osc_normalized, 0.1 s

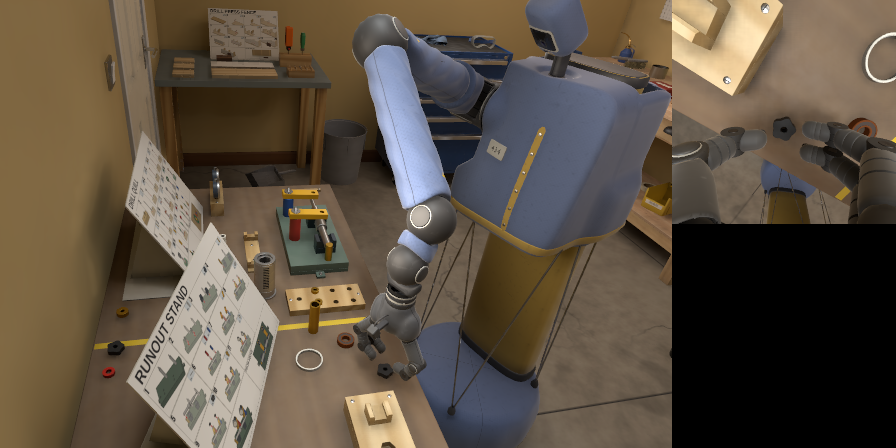R 753 218 36, 0 -1 -100, 14 -99 1, 39, tips 0 -31 158, 15 30 160, -15 30 160. Base. Camera 1328 717 845, -53 -66 -53, -81 58 8

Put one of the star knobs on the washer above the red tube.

[0.000, 0.004, -0.013, 0.000, 0.000, 0.000, 0.49, 0.000, 0.000, 0.000, 0.000, 0.000, 0.000, 0.000, 0.000, 0.000, 0.000, 0.000, 0.000]
